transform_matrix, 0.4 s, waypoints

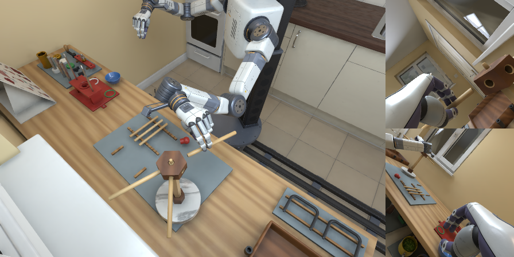R 585 -152 209, 28 41 -87, 41 76 50, 20, tips 15 29 124, 24 64 126, 6 64 125, -10 40 66, -21 39 60. L 486 692 307, -32 70 -64, 14 -63 -76, 8, tips 15 -35 124, 24 -58 126, 7 -58 126, -10 -43 56, -22 -41 51. Base. Camera 613 1040 850, -16 -60 -78, -97 25 0
right matrix: -0.867 0.410 0.282 0.585 0.496 0.763 0.414 -0.152 -0.045 0.499 -0.865 0.209; gripper: 0.020; thumb: 0.015 0.029 0.124; index: 0.024 0.064 0.126; middle: 0.006 0.064 0.125; ring: -0.010 0.040 0.066; little: -0.021 0.039 0.060
left matrix: 0.936 0.145 -0.321 0.486 0.337 -0.631 0.699 0.692 -0.101 -0.762 -0.639 0.307; gripper: 0.008; thumb: 0.015 -0.035 0.124; index: 0.024 -0.058 0.126; middle: 0.007 -0.058 0.126; ring: -0.010 -0.043 0.056; little: -0.022 -0.041 0.051
base: 0.000 0.000 0.000

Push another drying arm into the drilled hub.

right matrix: -0.867 0.410 0.282 0.586 0.496 0.763 0.414 -0.151 -0.045 0.499 -0.865 0.209; gripper: 0.021; thumb: 0.015 0.028 0.125; ring: -0.010 0.041 0.065
left matrix: 0.928 0.120 -0.353 0.501 0.344 -0.639 0.688 0.698 -0.143 -0.760 -0.634 0.307; gripper: 0.000; thumb: 0.016 -0.043 0.122; index: 0.024 -0.056 0.125; middle: 0.006 -0.054 0.124; little: -0.021 -0.040 0.053
base: 0.000 0.000 -0.001
